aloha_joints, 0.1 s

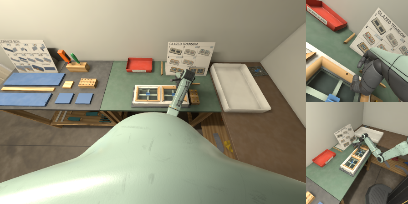R joints 26 23 92 13 -82 -22, 664 -210 82, -3 -1 -100, 100 -4 -3, 15, tips 22 32 128, 23 80 130, 8 53 90, -14 48 80. Torso joints 693. Base. Head 0 62. Camera 94 1 814, 47 0 -88, 0 -100 0
[0.446, 0.402, 1.600, 0.227, -1.431, -0.377, 0.13, 0.022, 0.032, 0.128, 0.023, 0.080, 0.130, 0.008, 0.053, 0.090, -0.014, 0.048, 0.080, 0.693, 0.000, 0.000, 0.000, 0.001, 1.081]

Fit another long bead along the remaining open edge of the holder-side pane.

[0.517, 0.497, 1.431, 0.283, -1.358, -0.469, 0.13, 0.022, 0.032, 0.129, 0.023, 0.081, 0.130, 0.008, 0.052, 0.089, -0.014, 0.048, 0.079, 0.692, 0.000, 0.000, 0.000, 0.000, 1.081]
